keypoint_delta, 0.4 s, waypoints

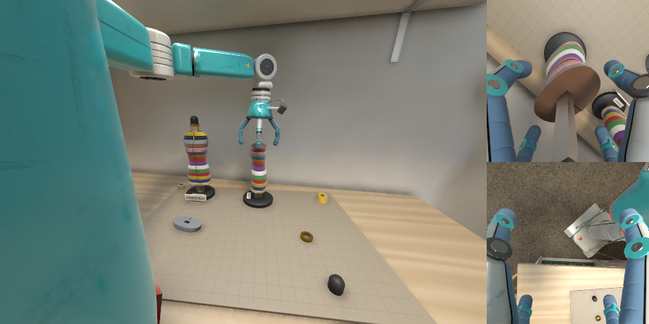R 320 -176 -142, -12 94 -33, -63 19 75, 126, tips 0 -73 123, 72 0 123, 0 72 123, -72 0 123. L 50 106 540, -2 100 0, -9 0 -100, 98, tips 0 56 123, 55 0 123, 0 -55 124, -56 0 123. Base. Head 56 18. Camera 334, 0 31 95, 100 0 0

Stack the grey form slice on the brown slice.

Rr500500500 L500478501499501494500501503t500501500i501500500m500500500r499500500 B500500500 E499500
